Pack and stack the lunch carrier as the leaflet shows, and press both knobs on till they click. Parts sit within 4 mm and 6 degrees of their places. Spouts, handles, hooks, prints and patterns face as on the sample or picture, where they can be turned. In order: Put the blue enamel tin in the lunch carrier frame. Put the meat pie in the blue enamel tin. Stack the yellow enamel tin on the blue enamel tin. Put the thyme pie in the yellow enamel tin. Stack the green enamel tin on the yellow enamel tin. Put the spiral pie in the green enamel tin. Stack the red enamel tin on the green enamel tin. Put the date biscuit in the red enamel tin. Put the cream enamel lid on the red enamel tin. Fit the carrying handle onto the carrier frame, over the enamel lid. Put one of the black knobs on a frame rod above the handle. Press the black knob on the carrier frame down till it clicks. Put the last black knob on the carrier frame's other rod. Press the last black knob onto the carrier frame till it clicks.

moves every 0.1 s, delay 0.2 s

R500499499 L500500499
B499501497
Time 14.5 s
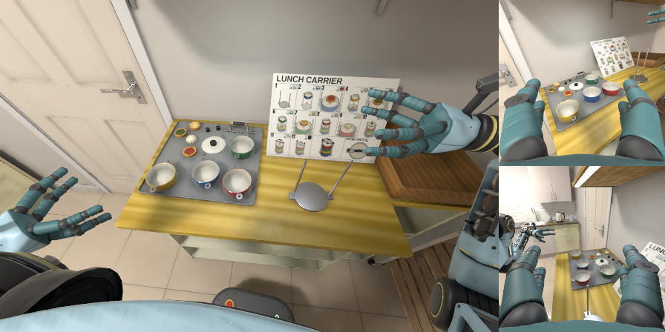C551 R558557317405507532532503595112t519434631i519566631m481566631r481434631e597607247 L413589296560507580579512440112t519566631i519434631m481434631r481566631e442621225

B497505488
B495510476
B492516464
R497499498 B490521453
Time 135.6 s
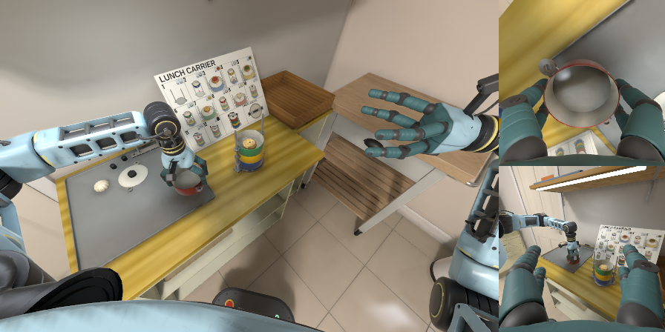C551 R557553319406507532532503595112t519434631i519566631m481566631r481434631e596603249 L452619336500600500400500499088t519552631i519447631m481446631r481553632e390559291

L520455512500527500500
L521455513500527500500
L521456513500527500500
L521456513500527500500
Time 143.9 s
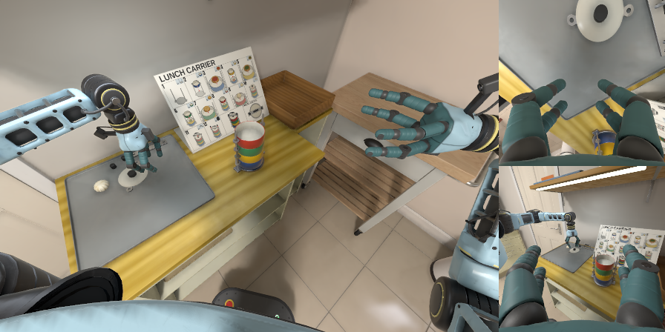C550 R556551318406507533533503594112t519434631i519566631m481566631r481434631e595602248 L421607343501600500499500600044t519530631i519470631m481470631r481530631e380551280

L424521494
L425521495500501501500
L427522495
L431523495
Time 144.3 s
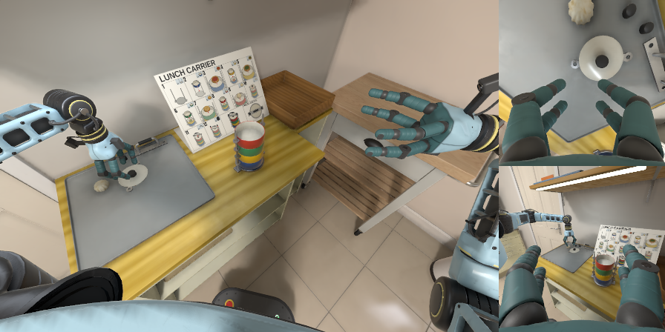C550 R556551319406507533533503594112t519434631i519566631m481566631r481434631e595602248 L398614341501600500500500600044t519530631i519470631m481470631r481530631e376550269

L441524496
L451525496
L464521497
L476516497
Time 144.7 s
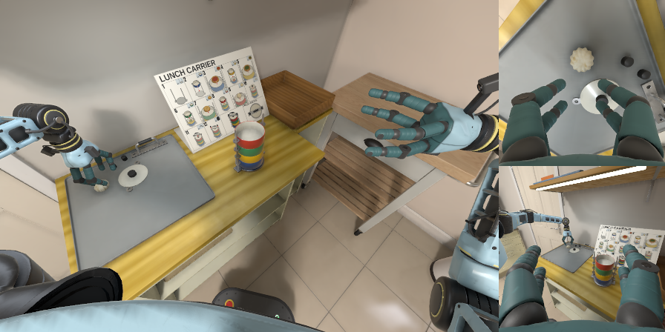C550 R556551319406507533533503594112t519434631i519566631m481566631r481434631e595602249 L378621340501600499500501600044t519530631i519470631m481470631r481530631e375550266

L486509498
hold
hold
hold
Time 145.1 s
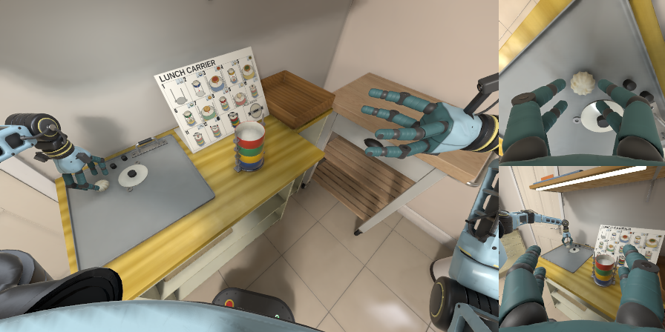C550 R556551319406507533533503594112t519434631i519566631m481566631r481434631e595602248 L370627340500600499500501600044t519530631i519470631m481470631r481530631e375550266

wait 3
L502498499
L503498500
hold
hold
L502499499
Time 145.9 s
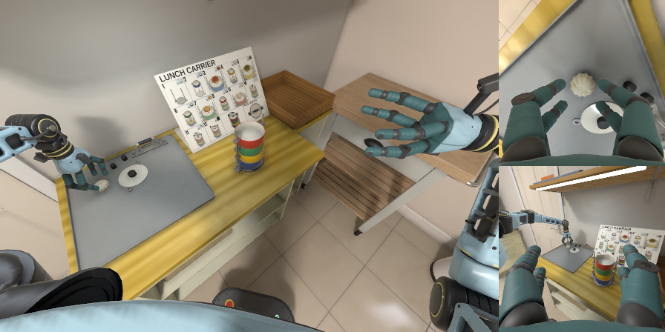C550 R556551319406507533533503594112t519434631i519566631m481566631r481434631e595602248 L370627340500600500500500600044t519530631i519470631m481470631r481530631e375550267

hold
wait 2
L500503499
L499508499
L499514499
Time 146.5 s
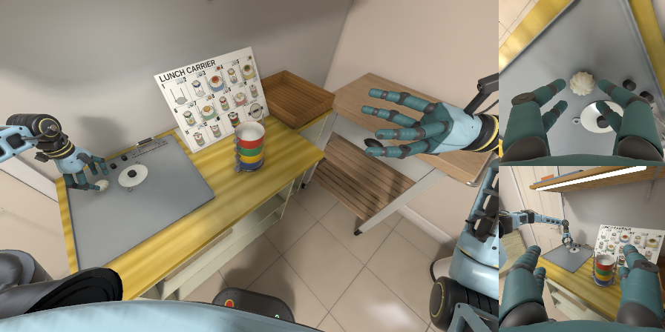C550 R556551319406507533533503594112t519434631i519566631m481566631r481434631e595602248 L370627340500600500500500600044t519530631i519470631m481470631r481530631e375551267

L499519499501501500500
L499518499
L500514499
hold
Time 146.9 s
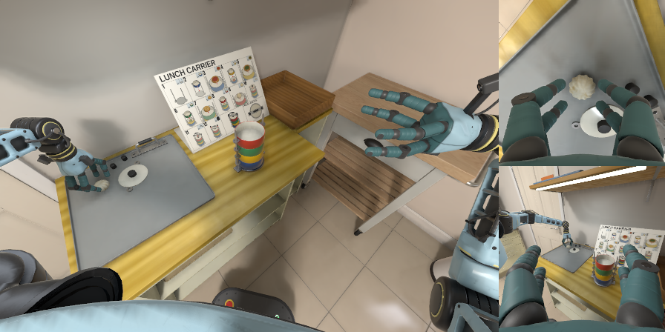C550 R556551319406507533533503594112t519434631i519566631m481566631r481434631e595602249 L370630340500600500500500600044t519530631i519470631m481470631r481530631e376551268

L500503499500500500500
hold
Lt500495500i500505500m500505500r500494500
hold
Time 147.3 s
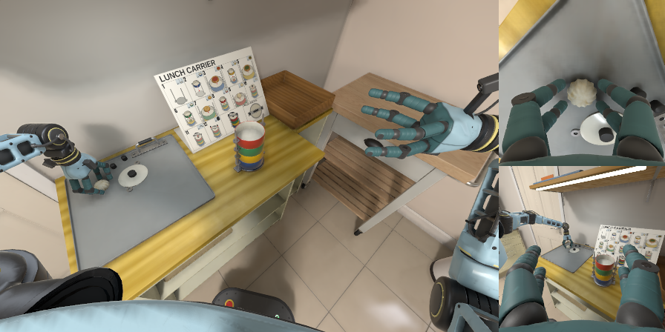C550 R556551319406507533533503594112t519434631i519566631m481566631r481434631e595602248 L370634340500600500501500600044t519530631i519470631m481470631r481530631e376552268

Lt500495500i500505500m500505500
Lt500495500i500505500m500505500r500494500
Lt500495500i500505500m500505500r500494500
Lt500495500i500505500m500505500r500494500
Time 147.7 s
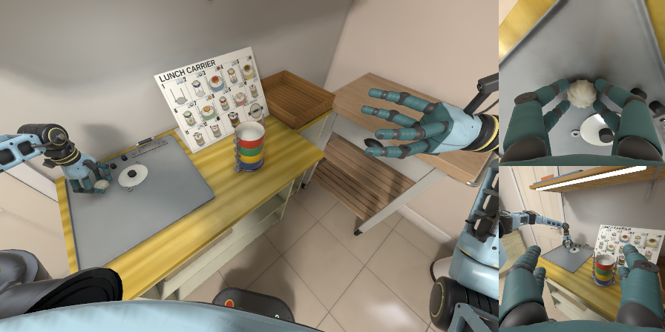C550 R556551319406507533533503594112t519434631i519566631m481566631r481434631e595602248 L370634340500600500501500600035t519525631i519474631m481474631r481525631e376552269

Lt500495500i500502500m500500499r500499500
Lt500495500i500500499
Lt500498499i500505498m500506498r500493498
Li500508498m500509498r500491497
